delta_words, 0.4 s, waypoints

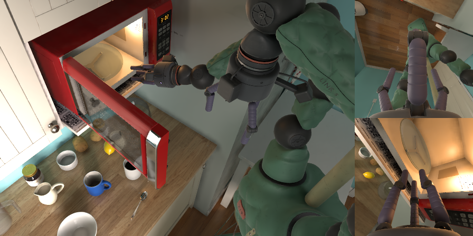R -103 629 722, -88 31 37, -28 -95 12, 28. L 145 420 356, 0 100 0, -14 0 99, 102. Camera 1190, 5 77 64, 100 -6 0

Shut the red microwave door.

R right 12 up 2 near 5 L left 10 down 4 near 6 tipaway 2 tipleft 1 close 40
